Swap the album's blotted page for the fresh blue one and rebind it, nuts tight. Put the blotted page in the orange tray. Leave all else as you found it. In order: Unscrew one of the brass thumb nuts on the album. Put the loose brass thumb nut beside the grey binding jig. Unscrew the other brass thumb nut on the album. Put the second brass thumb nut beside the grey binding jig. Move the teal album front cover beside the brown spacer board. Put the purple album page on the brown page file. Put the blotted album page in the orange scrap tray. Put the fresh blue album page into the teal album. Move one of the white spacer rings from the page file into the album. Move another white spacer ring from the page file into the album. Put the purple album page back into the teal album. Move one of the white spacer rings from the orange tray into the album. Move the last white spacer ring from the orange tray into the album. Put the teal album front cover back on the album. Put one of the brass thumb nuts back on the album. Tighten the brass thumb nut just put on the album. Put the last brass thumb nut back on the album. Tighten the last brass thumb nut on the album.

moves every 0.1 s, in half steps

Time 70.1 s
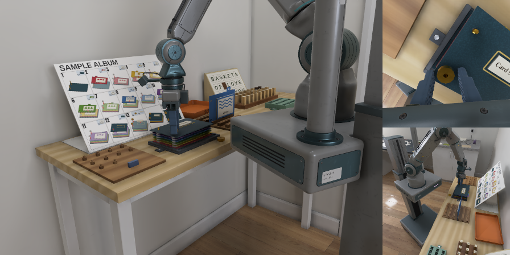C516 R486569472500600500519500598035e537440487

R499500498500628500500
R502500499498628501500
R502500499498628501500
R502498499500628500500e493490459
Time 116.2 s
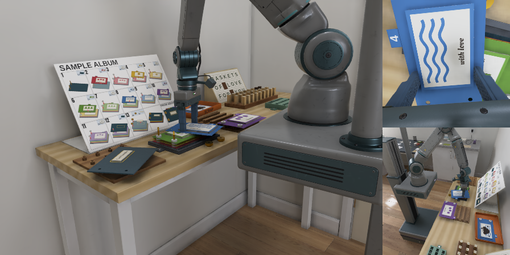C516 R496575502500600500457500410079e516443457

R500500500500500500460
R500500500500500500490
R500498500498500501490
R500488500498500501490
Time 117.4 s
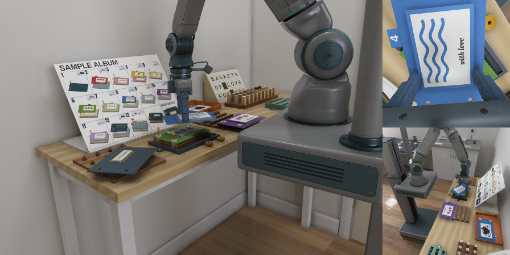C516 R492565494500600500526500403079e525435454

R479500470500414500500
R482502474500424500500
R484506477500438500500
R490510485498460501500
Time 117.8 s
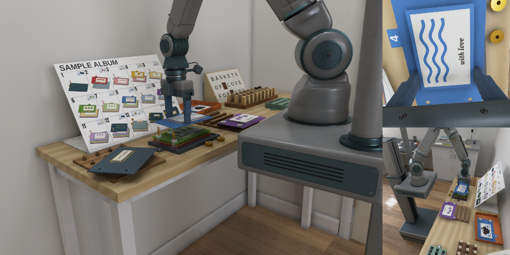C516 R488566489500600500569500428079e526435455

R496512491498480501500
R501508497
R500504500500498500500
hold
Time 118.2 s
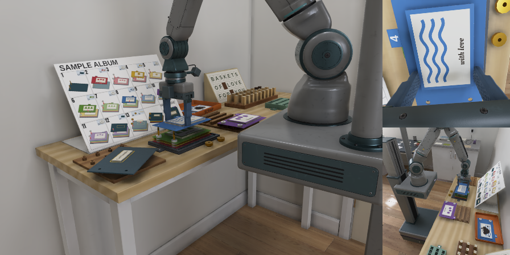C516 R488567488500600500573500432079e525435456

hold
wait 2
R499502498500502500500
R499504498
R499508498
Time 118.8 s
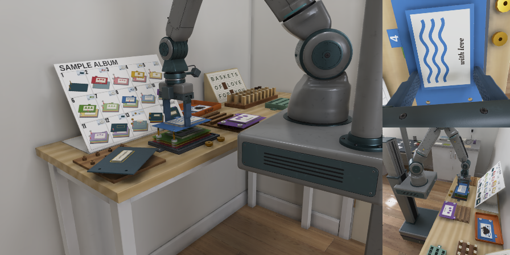C516 R487568488500600500572500431079e525436456

R500512500
R500512500
R500512500
R500512500
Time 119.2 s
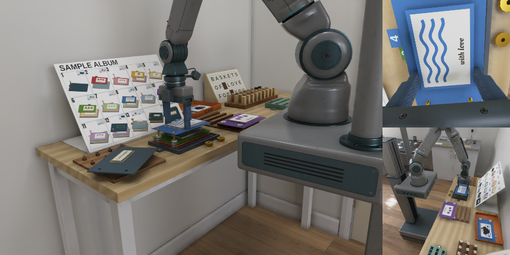C516 R487570488500600500572500431079e523437457

R500512500
R500512500
R500512500
R500512500
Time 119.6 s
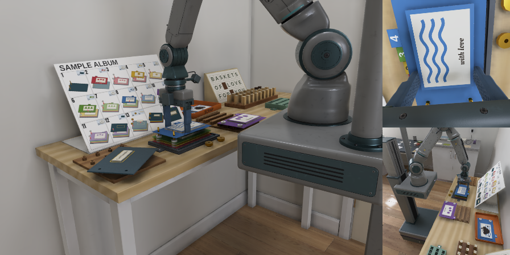C516 R487573488500600500572500431079e521438458

R500512500
R500512500
R500510500
hold
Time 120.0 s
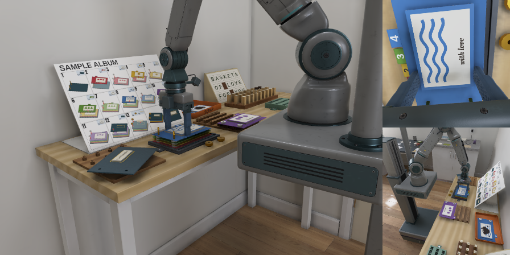C516 R487575488500600500572500431079e520440459

hold
hold
R500500500500500500513
hold
hold
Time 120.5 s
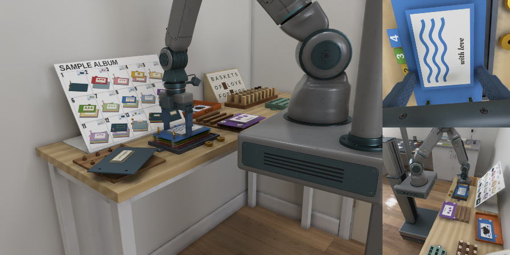C516 R487575488500600500572500431092e520440458

hold
hold
R500490500
R501476502
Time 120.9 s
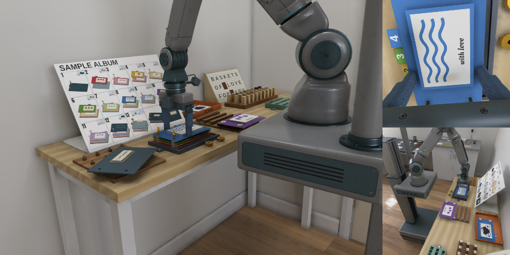C516 R487575488500600500572500431092e520440458

R501460502
R503452501
R513458508
R528470522500500500460
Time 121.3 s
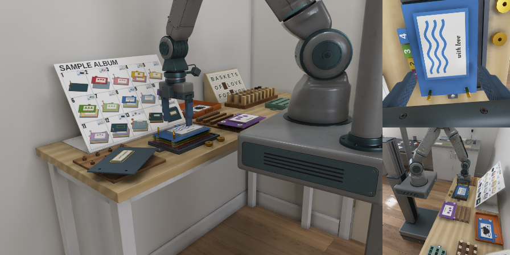C516 R488566489500600500572500431092e526435455

R550484543500500500460
R573494559500500500460
R593502574500500500482
R603506585
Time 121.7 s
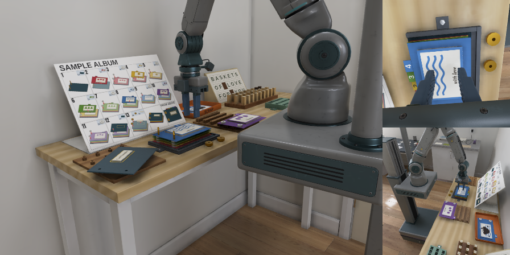C516 R501564499500600500573500431034e532432462

R604508586
R599510582
R582516565
R560522548
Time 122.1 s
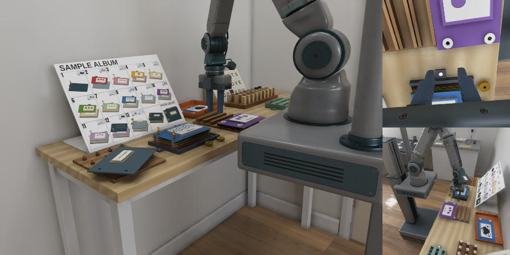C516 R521566515500600500572500431034e539432474

R535526529
R517526515
R505520504
hold
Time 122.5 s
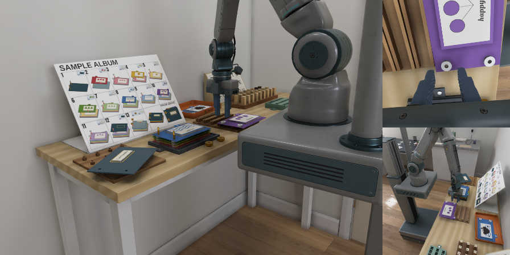C516 R526571519500600500573500431034e539435480

hold
hold
R504512502
R506522505
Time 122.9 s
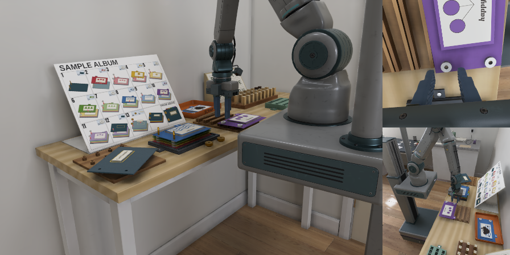C516 R527573519500600500573500431034e539435481

R506530505
R502526503
R502516499
R500504500501500502466
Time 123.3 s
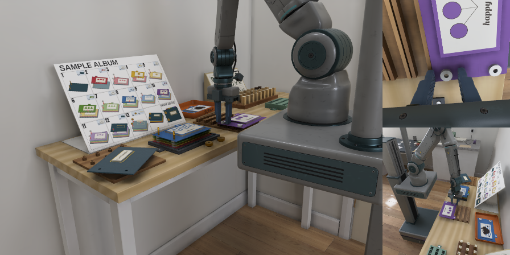C516 R527577520500600500572500431028e538438485

hold
R500500500
hold
R500498500
R500484500
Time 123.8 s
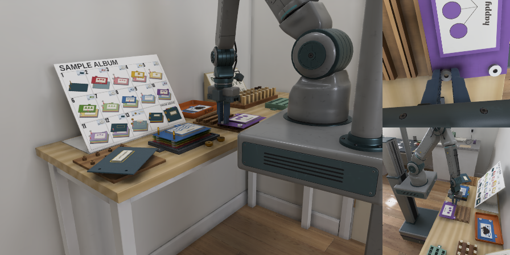C516 R527577520500600500573500431015e538438485

R499470498
R490456492
R477450484
R448454468
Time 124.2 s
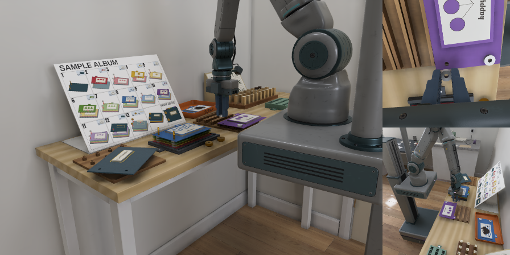C516 R525569518499600501572501431015e540433478

R424464453499500498500
R401476438
R387484428
R379486424
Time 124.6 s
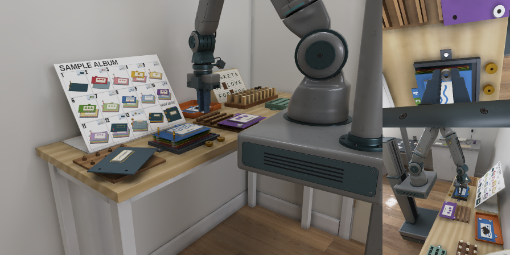C516 R506564507500600500572500431015e534432466

R379488424
R384490427
R393494433
R415502447
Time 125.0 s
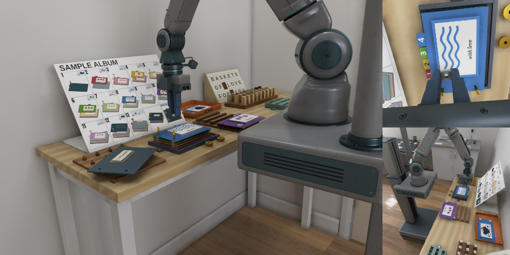C516 R483562493500600500572500431015e525435455

R439514462
R466522480
R484526491
R496518498
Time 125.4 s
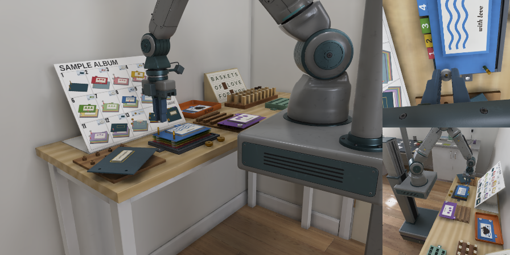C516 R474566487500600500573500431015e519439453

hold
hold
hold
R498500497
R495502493
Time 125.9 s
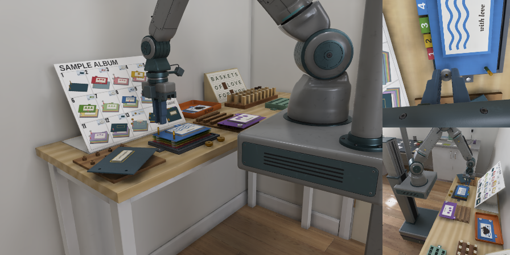C516 R474566487500600500572500431015e519440453

R493502490
R492502491
R493504493
R497508495
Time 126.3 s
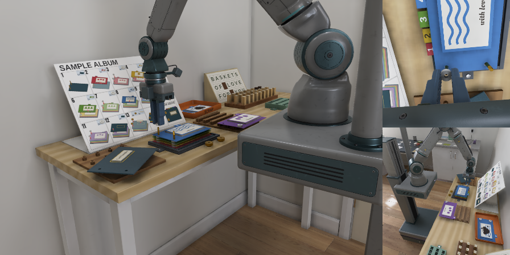C516 R472567486500600500573500431015e518440452

R499510498
R500512500
R500512500
R500500500
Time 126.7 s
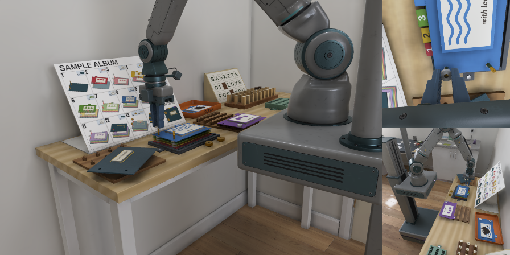C516 R472569485500600500573500431015e516442452

hold
hold
hold
hold
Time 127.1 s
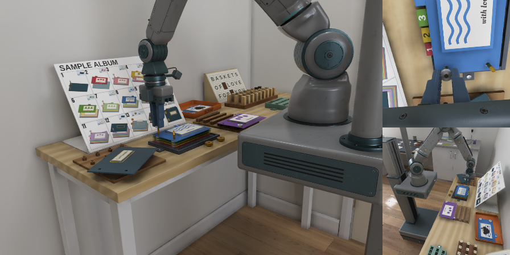C516 R472569485500600500573500431015e517441452

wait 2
R500498500
R499496498
R499500498
R500506500
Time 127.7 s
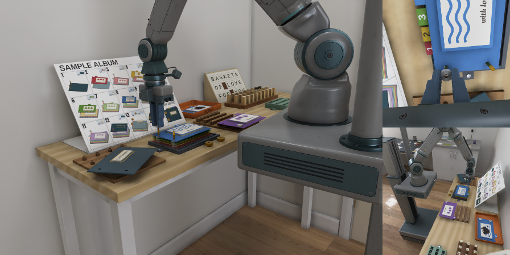C516 R472569485500600500573500431015e517441452

R500512500
R500512500
R500512500
R500512500
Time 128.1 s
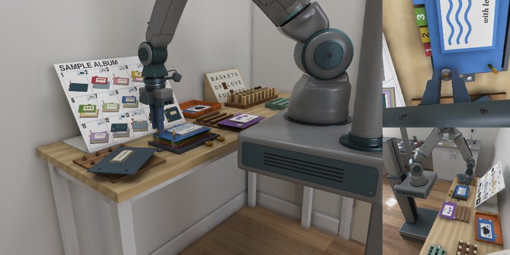C516 R472571485500600500573500431015e516442452

R500512500
R500500500
hold
hold
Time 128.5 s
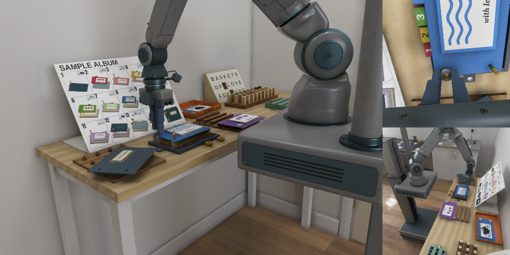C516 R472571485500600500573500431015e515443452

hold
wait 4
R503502501
hold
R504502502
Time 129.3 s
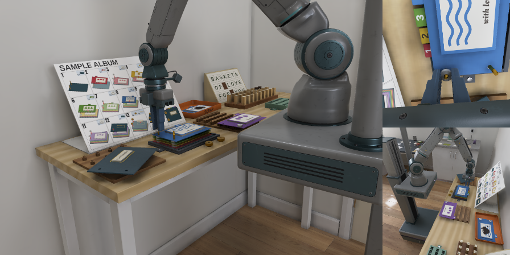C516 R472571485500600500573500431015e515443453

R501502502
R500504500
R500508500
R500510500
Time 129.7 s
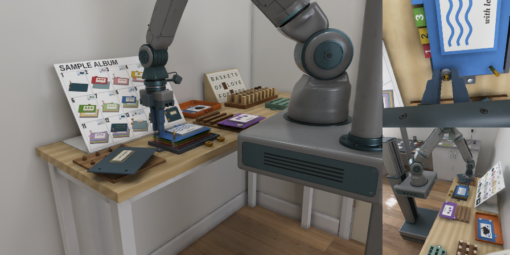C516 R472573485500600500573500431015e515443453

R500512500
R500512500
R500510500
R500506500
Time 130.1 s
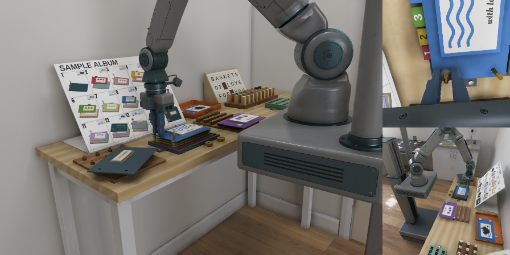C516 R472575485500600500573500431015e514444453

hold
hold
hold
R500500500500500500519
hold
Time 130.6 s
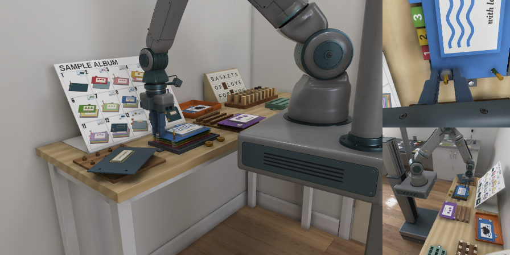C516 R472575485500600500573500431033e513445454

hold
R500492500
R500480500
R501462502
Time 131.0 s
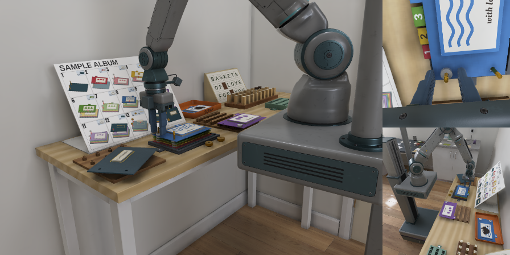C516 R472573485500600500573500431034e514444453

R501448502
R509448503
R522462507
R545480515
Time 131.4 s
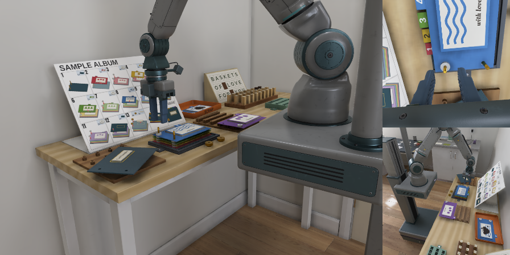C516 R474564486500600500573500431034e520438451

R568492524
R592500531
R611504537
R622506542
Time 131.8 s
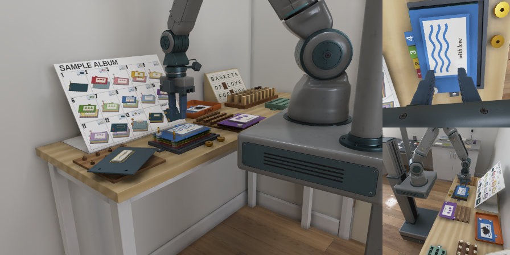C516 R491563491500600500573500431034e529433456

R626506544
R626508544
R627508543
R623508541
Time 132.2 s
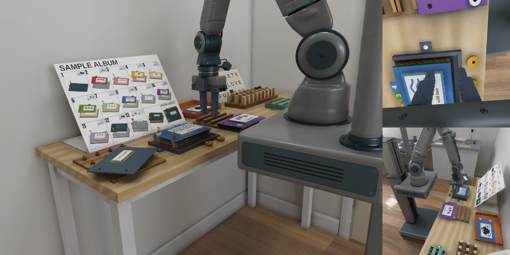C516 R517565500500600500573500431034e540429464

R616510541
R597516535
R573522525
R545524515
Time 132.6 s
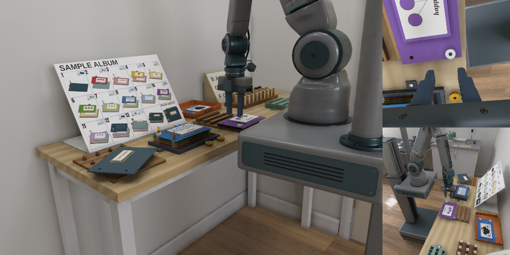C516 R537568506500600500573500431034e548428473

R520526508
R507520503
hold
hold
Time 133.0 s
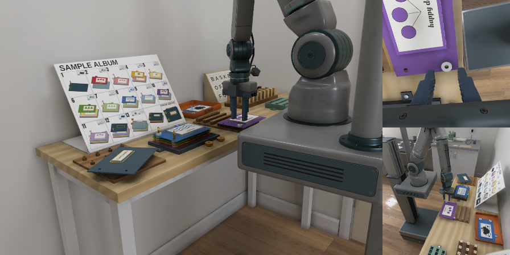C516 R540571507500600500573500431034e547430477

hold
R500502500
R502514503
R505524504
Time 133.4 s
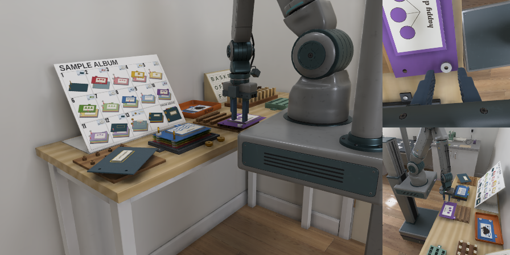C516 R540573507500600500572500431034e547430478

R505528504
R503524501
R500516500
R501506502501500502466
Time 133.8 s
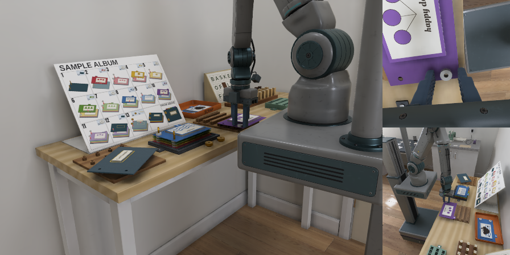C516 R541577508501600500572500431034e546434484

hold
hold
hold
R499498498
R500486500
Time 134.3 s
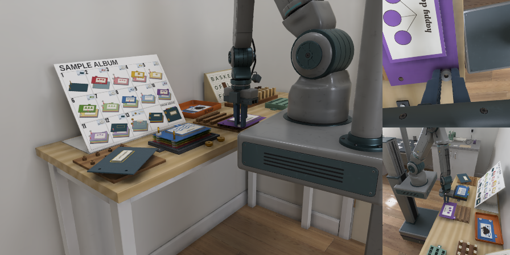C516 R541577508500600500572500431015e547433484

R499470498
R488456494
R473448482499500498500
R448454468
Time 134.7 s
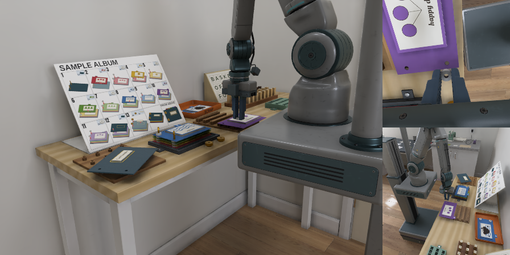C516 R538569506500600500572500431015e547429475

R424466450
R401478438
R385484426
R379486424
